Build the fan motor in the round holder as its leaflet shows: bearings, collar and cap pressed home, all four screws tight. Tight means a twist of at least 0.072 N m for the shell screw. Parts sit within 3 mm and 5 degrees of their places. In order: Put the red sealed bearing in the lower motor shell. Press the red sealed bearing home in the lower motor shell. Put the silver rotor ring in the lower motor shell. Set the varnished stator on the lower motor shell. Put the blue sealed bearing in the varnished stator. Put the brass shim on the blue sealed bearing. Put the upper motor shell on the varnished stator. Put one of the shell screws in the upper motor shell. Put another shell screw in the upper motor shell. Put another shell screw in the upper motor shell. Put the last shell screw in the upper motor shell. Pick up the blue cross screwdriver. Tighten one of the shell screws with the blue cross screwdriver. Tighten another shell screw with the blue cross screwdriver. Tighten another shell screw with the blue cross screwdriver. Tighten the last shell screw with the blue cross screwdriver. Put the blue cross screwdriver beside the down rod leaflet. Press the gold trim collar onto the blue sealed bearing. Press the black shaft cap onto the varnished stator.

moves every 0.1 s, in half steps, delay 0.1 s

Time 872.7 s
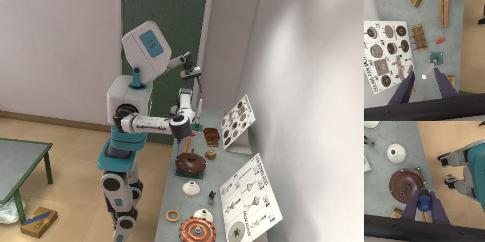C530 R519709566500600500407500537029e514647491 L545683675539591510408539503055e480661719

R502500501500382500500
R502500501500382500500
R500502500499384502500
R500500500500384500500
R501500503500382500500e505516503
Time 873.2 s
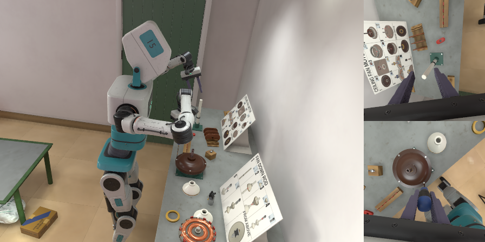C530 R519709566499600500425500434029e516653492 L545683675539591510408539503055e480661719

R500502500498382499500
R500502500498388499500e503504504
R500504500500416500500e497488501
R500506500500450500500
R499510502500476500500
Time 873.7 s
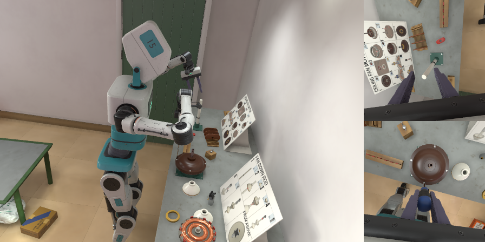C530 R519709566500600500509500400029e517655493 L545683675539591510408539503055e480660719

R500514500
R500514500
R500512500500508500500
R500512500500548500500
R501512498502590501500
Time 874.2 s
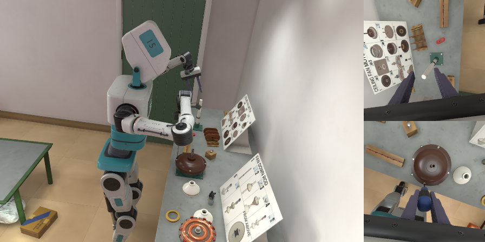C530 R519711567500600500509500400029e517656493 L545683675539591510408539503055e480660719

R501512498502610501500e493486492
R499512497500614500500e494482495
R498512499500616500500e494482495
R498512499500616500500
R499512497500614500500
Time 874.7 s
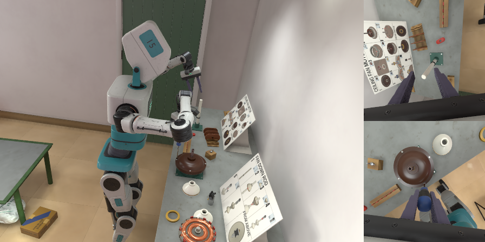C530 R519711566500600500419500441029e515651492 L545683675539591510408539503055e480660719

R499512497500614500500
R498512499500616500500
R498512499500616500500e494480499
R498512499500614500500e492478498
R498512499500614500500e492480498
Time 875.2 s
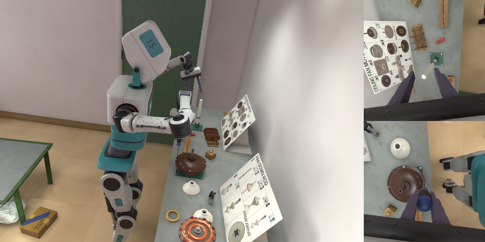C530 R519711566500600500409500542029e514646491 L545683675539591510408539503055e480660719

R498512499500616500500e494482499
R498512499500616500500e495482502
R500512500500616500500e494480504
R499512502499616502500e494478504
R500512500499614502500e493478506
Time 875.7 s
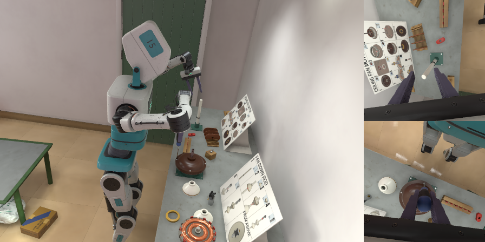C530 R518711566500600500494500600029e511640491 L545683675539591510408539503055e480661719

R498512499500614500500
R498512499500616500500
R500512500500616500500
R500512500499614502500
R500512500501606503500e489474508
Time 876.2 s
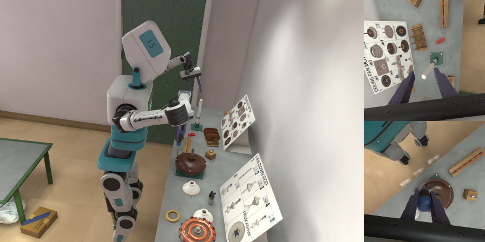C530 R518711567500600500584500554029e509633493 L545683675539591510408539503055e480661719

R500512500500568500500e493482506
R498512499500526500500e500496504
hold
hold
R500498500
R500486500499498502500
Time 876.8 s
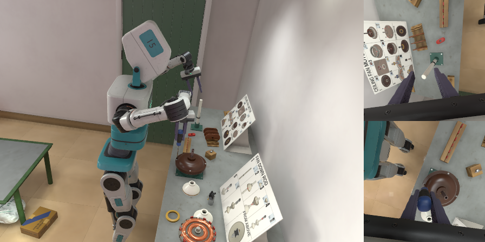C530 R519711567500600500599500516029e507629494 L545683675539591510408539503055e480660719

R500482500500486500500
R497488501500466500500
R498496499500430500500
R501498498500400500500
R500500500500386500500
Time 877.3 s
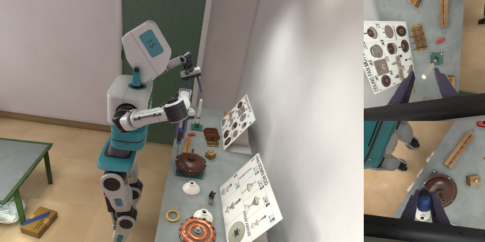C530 R518709567500600500590500544029e508630493 L545683675539591510408539503055e480660719

R500500500500384500500
R499500497500384500500e509526495
R501500498500384500500
R500500500500382500500
R500500500500382500500
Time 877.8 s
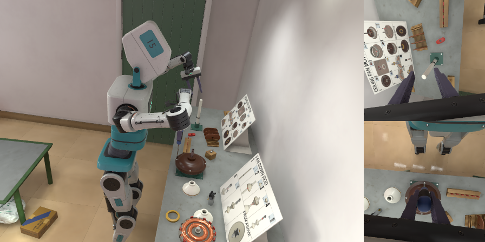C530 R518709566500600500503500600029e511638492 L545683675539591510408539503055e480661719

R501500498500382500500e508522497
R501500498500384500500
R500500500500384500500
R500502500499382502500
R502500501500382500500
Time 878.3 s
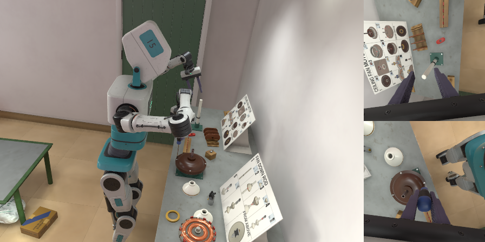C530 R518709566500600500412500547029e513646491 L545683675539591510408539503055e480660719

R502500501500384500500e505516503
R500500500500384500500
R500500500500382500500
R502500501500382500500
R502500501498382499500
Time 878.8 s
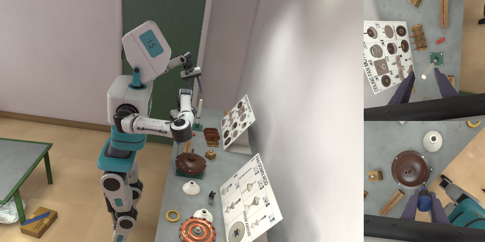C530 R519709566500600500418500442029e515652491 L545683675539591510408539503055e480661719

R499500502498384499500e507516508
R499502502500390500500
R500506500500416500500
R500510500500448500500
R500510500500476500500
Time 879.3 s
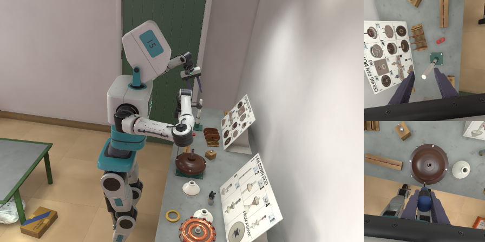C530 R519709566500600500505500400029e517657493 L545683675539591510408539503055e480660719

R500512500
R500512500
R500512500500508500500
R500512500500548500500
R500512500500590500500e496488494
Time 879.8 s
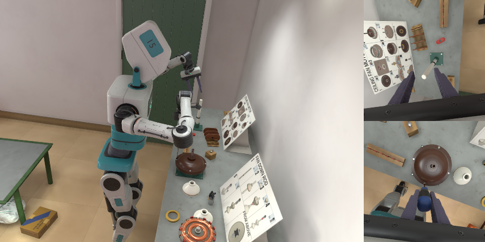C530 R519711566500600500513500401029e517659493 L545683675539591510408539503055e480660719

R501512498500610500500e495486496
R501512498500614500500e494486493
R499512497500616500500e494486493
R499512497500616500500e495490491
R499512497500616500500e495488496
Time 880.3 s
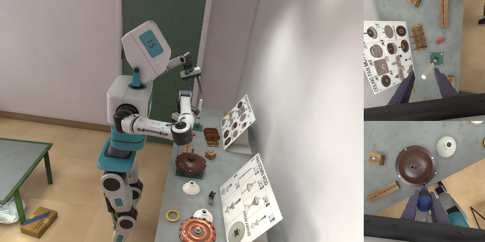C530 R519711566500600500426500432029e516654492 L545683675539591510408539503055e480661719

R499512497500616500500e494486493
R498512499500614500500e495482497
R498512499500614500500
R498512499500616500500
R498512499500616500500
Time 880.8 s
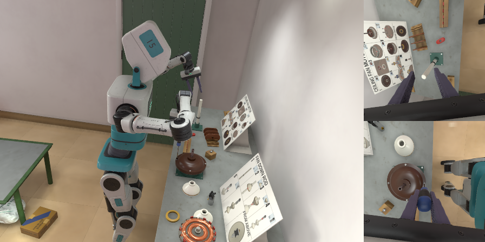C530 R519711566500600500405500532029e515649491 L545683675539591510408539503055e480661719

R498512499502614501500
R498512499502614501500e492480498
R500512500499616502500
R499512502499616502500
R499512502500616500500
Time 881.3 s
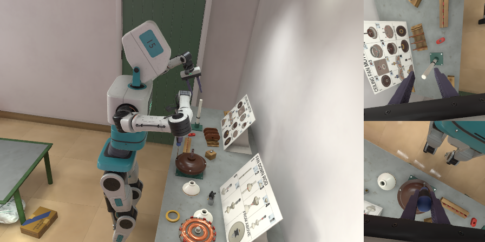C530 R518712566500600500483500599029e513644491 L545683675539591510408539503055e480660719

R498512499500616500500
R500512500502616501500e491478500
R500512500502614501500e490476502
R500512500500614500500e491478505
R500512500500608500500e493480506
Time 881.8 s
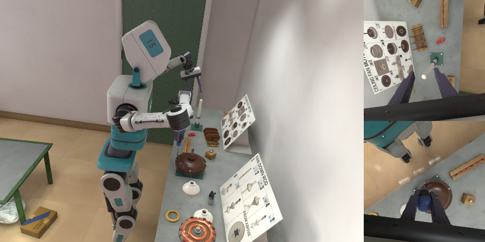C530 R518712567500600500578500562029e511637492 L545683675539591510408539503055e480660719

R500512500502568501500e496490505
R500512500502526501500
hold
hold
R500498500
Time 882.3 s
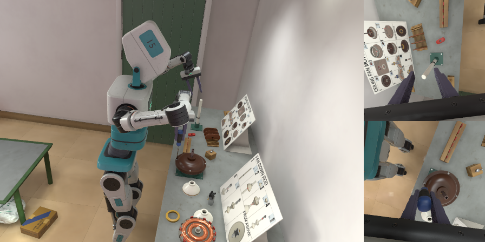C530 R518712567500600500599500515029e509634493 L545683675539591510408539503055e480661719

R500486500499498502500
R500482500499484502500
R500488500500466500500
R498496499500436500500
R498500499500408500500
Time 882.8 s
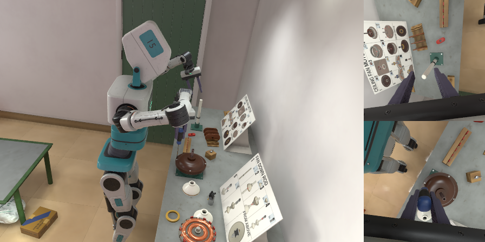C530 R518709567500600500594500534029e509634493 L545683675539591510408539503055e480661719

R500500500500394500500
R501500498500392500500
R501500498500392500500e507522494
R500500500500392500500
R498500499500392500500
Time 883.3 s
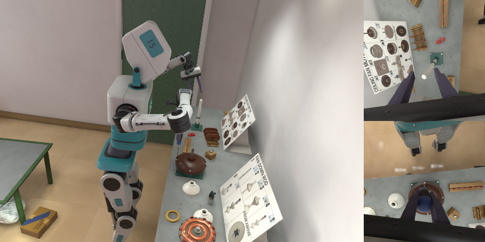C530 R518709566500600500523500597029e512641492 L545683675539591510408539503055e480661719

R500500500500392500500
R501500498500394500500
R501500498499394502500e507520499
R500500500500392500500
R502500501500390500500
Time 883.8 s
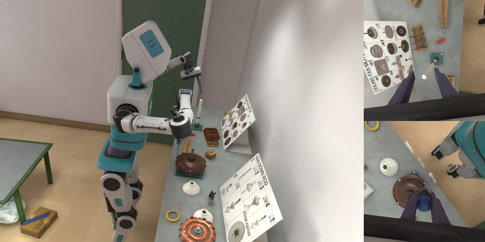C530 R518709566500600500429500571029e514647491 L545683675539591510408539503055e480660719

R500502500500392500500
R500502500500398500500e504514502
R502504501500422500500
R502508501499450502500
R500512500499476502500
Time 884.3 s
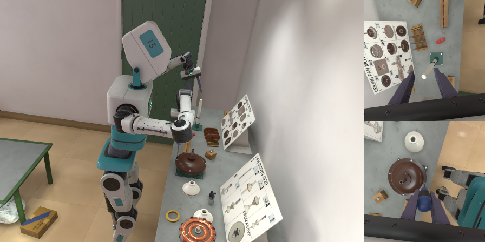C530 R519710566500600500400500491029e516652492 L545683675539591510408539503055e480661719

R500512500
R498512499
R498512499500508500500
R498512499500548500500
R498512499500594500500
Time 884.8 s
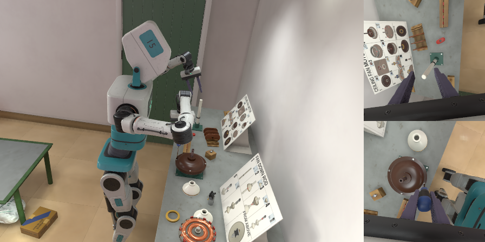C530 R519712566500600500400500492029e516654492 L545683675539591510408539503055e480661719

R498512499502614501500
R498512499502618501500e494484495
R500512500499618502500e495480497
R500512500499618502500
R498512499500618500500
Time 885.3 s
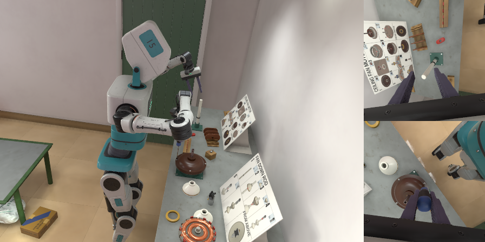C530 R519712566500600500443500582029e515649491 L545683675539591510408539503055e480660719

R498512499500618500500
R500512500500620500500
R499512502499620502500e495478502
R499512502499618502500e494476504
R500512500500618500500e492478503
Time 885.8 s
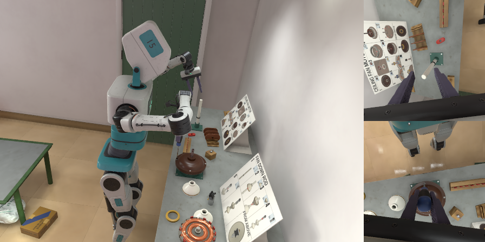C530 R518712567500600500548500588029e513643492 L545683675539591510408539503055e480661719

R500512500500620500500e493480501
R500512500502614501500e492480503
R500512500502574501500
hold
hold
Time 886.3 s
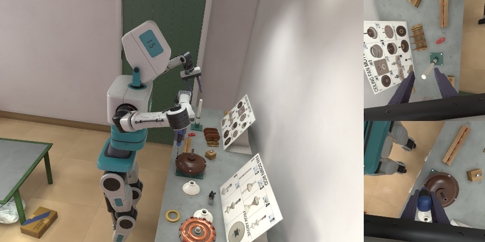C530 R518712567501600500597499523029e511637492 L545683675539591510408539503055e480661719

hold
R500496500501496503500
R500482500501484503500
R497468505499462506500
R498464510498440510500
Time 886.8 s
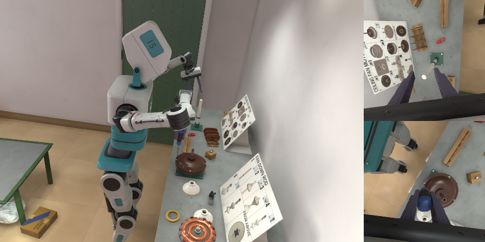C530 R519709567499600500595501532029e510637492 L545683675539591510408539503055e480661719

R500472513495428511500
R500478513495426511500
R499480515494426508500
R499482515494426508500
R501486516492426507500
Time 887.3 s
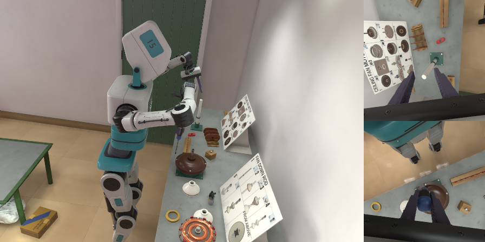C530 R518702570492599492553511584029e515638500 L545683675539591510408539503055e480660719

R504488515490426507500
R507488514489426504500e502476547
R507490514490428502500e490456544
R508492515491430500500e490462540
R510494516492430498500e489466537
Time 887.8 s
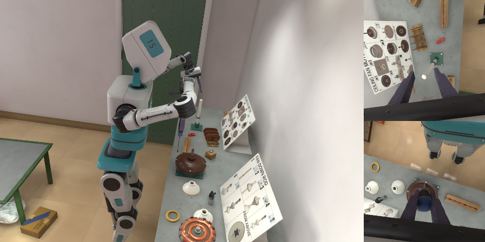C530 R520699574497597478487522597029e517634513 L545683675539591510408539503055e480661719

R511496514490430498500e487470532
R511496514491432496500e493482525
R512496512491434496500
R514498513492434494500
R515500511492434494500
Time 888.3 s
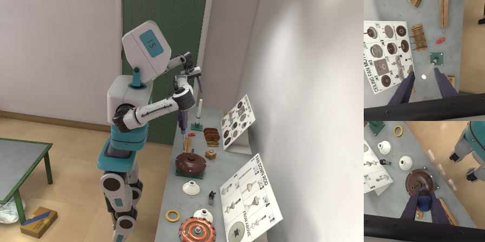C530 R523698578517595474433531567029e515628521 L545683675539591510408539503055e480660719

R514498513493436492500
R515498511495438491500
R515500511495438491500
R515500511495438491500
R515500511497440492500
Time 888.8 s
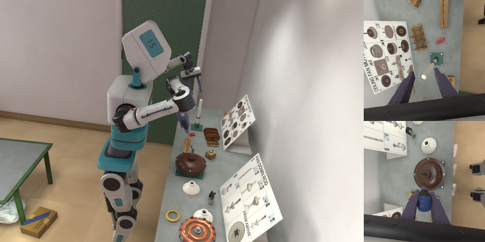C530 R527698582538591485410540515029e516630519 L545683675539591510408539503055e480660719

R515500509498442490500
R514502509500442491500
R513502510500442491500
R513500510501442489500
R511500510502444490500
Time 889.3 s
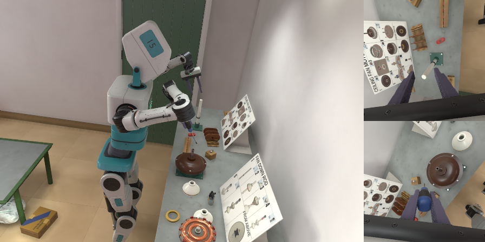C530 R531698584548587509420548465029e516635507 L545683675539591510408539503055e480660719

R511502510503444493500 L499500497
R511502510503444493500 L497502483494500504500
R510500507503446493500 L496506465489502506500
R507500508506446492500 L494510442481504509500
R507502508507446494500 L493512426473506511500
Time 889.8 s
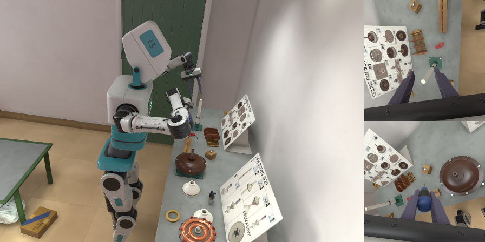C530 R534698587543583537451555432029e512646489 L545684669537593504407537502055e482660719

R508502506507448494500 L490512418469506514500
R508500506507448494500 L490514413469506514500
R506500507507448494500 L490514413469506514500
R504502506506448496500 L490512413467506513500
R505502504506450496500 L490510413467506513500e515510492
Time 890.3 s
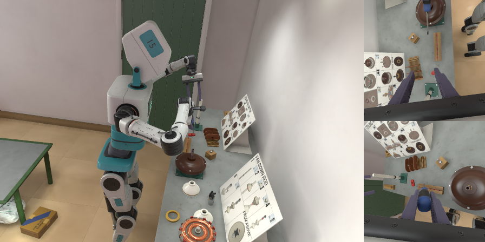C530 R535699589522578559491562422029e507658477 L542688646524594476403524498055e488662716

R504502502508456497500 L490510413466506515500e515512492
R502500501505466498500 L490508413467506513500e519516489
R502500501503476499500 L490508413469506514500e518522491
R499500502503488499500 L487508414469506514500e519520487
L489508415467506513500
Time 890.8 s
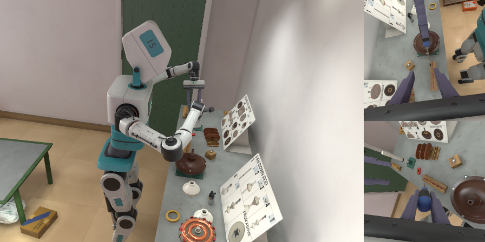C530 R536699589502574567517566426029e507665476 L539690623509585448400510499055e493666713

L489508415467506513500
L492512419470504512500
L495528427481502507500
R500500500500498500500 L498544437
L497546450497500501500
